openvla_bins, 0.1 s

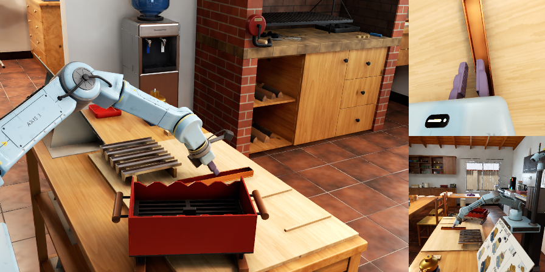R 32 104 1348, 46 70 55, 44 36 -82, 17. Base. Camera 657, 4 -92 -38

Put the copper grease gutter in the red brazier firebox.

128 131 130 128 128 128 59 128 128 128
